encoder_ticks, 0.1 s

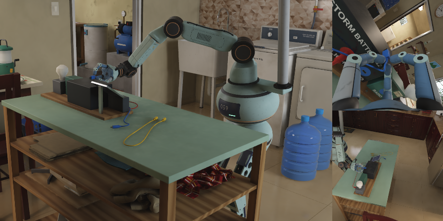R joints 49 62 72 117 74 -82, 606 -427 133, 98 18 -3, 17 -85 50, 13, tips 0 -14 133, 12 7 133, -13 8 132. Torso joints 255. Base. Camera 1652 1353 565, -63 -73 -28, -76 65 3
2609,2759,2868,3381,2893,1114,13,0,-14,133,12,7,133,-13,8,132,255,0,0,2048

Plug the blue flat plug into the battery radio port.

2609,2759,2868,3382,2893,1113,4,0,-9,133,8,4,133,-9,6,132,255,0,0,2048
